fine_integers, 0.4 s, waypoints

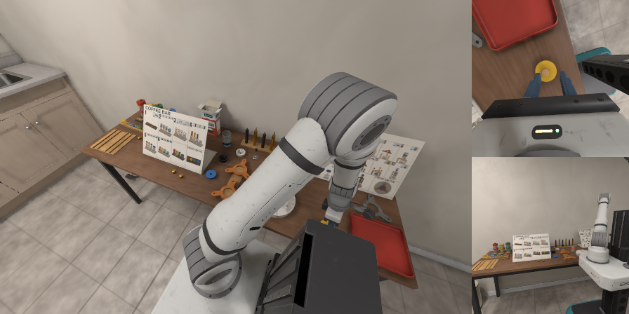R -286 -322 90, -24 5 -97, 24 97 -1, 38. Base. Head -66 47. Camera -44 78 757, 28 -62 -73, -91 -41 0
-28602,-32180,9042,-3573,-28713,-361,3792,0,0,0,-11489,8197

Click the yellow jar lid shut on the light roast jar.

-28781,-33623,3447,-3562,-28717,-376,3792,-1,-1,0,-11475,8198
